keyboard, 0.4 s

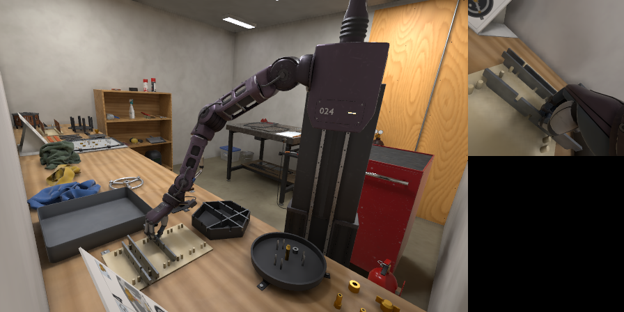R -236 488 655, -7 99 -8, -71 -11 -69, 0, tips 12 34 104, 19 45 105, 6 45 105, -8 33 49, -18 33 44. Base. Camera 521, 2 27 96, 100 -6 0

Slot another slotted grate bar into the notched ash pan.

> r2 s1 ring 0 2 -2 little 1 -1 1
